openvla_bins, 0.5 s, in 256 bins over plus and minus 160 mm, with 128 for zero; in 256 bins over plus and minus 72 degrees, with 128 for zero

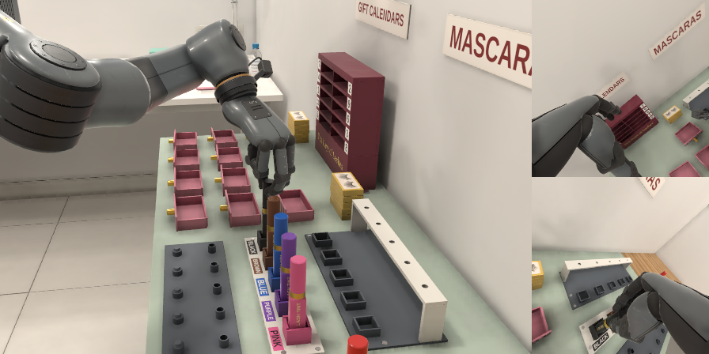R 7 10 837, 0 92 39, 63 30 -72, 10, tips 17 31 123, 24 57 125, 6 59 124, -14 43 56. L -25 -355 984, 0 92 39, -99 5 -11, 96, tips 17 13 122, 29 -106 123, 6 -107 125, -18 -107 121. Base. Camera 448, 0 -92 -39

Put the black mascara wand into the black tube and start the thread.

126 125 127 128 131 129 33 126 117 131 128 135 130 128 133 130 128 128 128 128 128 128 128 128 128 255 128 128 128 128 128 128 128 128 128 128 128 128 128 128 128
